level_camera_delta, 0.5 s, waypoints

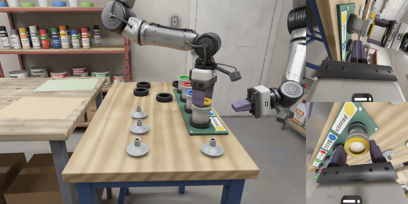R 166 242 635, 0 100 0, -58 0 -81, 62. L 290 278 640, -97 25 -3, -25 -97 -1, 0. Base. Camera 1210, 0 37 93, 100 0 0

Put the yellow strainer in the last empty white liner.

R499510499500500500520 L500500500500500500501 B500500500
